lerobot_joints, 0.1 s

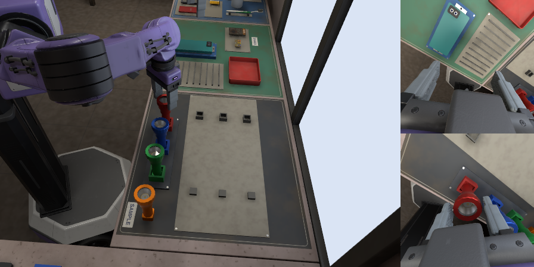R joints 144 59 33 133 81 80 -167, 376 -234 123, 0 0 -100, 39 -92 0, 56. L joints 137 -3 25 70 8 -83 50, 581 82 230, 0 0 -100, 0 -100 0, 94. Torso joints 682. Base. Camera 224 -873 722, 26 60 -75, 94 -35 4
{"right_j1.pos": 143.5, "right_j2.pos": 58.5, "right_j3.pos": 32.7, "right_j4.pos": 133.0, "right_j5.pos": 81.0, "right_j6.pos": 79.8, "right_j7.pos": -167.0, "right_grip.pos": 59, "left_j1.pos": 136.7, "left_j2.pos": -2.8, "left_j3.pos": 25.5, "left_j4.pos": 69.8, "left_j5.pos": 7.6, "left_j6.pos": -82.9, "left_j7.pos": 50.4, "left_grip.pos": 100, "t1.pos": 682.4, "forward.pos": 0.0, "left.pos": 0.0, "turn_left.pos": 0.0}

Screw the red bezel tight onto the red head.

{"right_j1.pos": 143.5, "right_j2.pos": 58.5, "right_j3.pos": 32.7, "right_j4.pos": 133.0, "right_j5.pos": 81.0, "right_j6.pos": 79.8, "right_j7.pos": -167.3, "right_grip.pos": 59, "left_j1.pos": 136.8, "left_j2.pos": -2.8, "left_j3.pos": 25.5, "left_j4.pos": 69.8, "left_j5.pos": 7.6, "left_j6.pos": -82.9, "left_j7.pos": 50.4, "left_grip.pos": 100, "t1.pos": 682.4, "forward.pos": 0.0, "left.pos": 0.0, "turn_left.pos": 0.0}
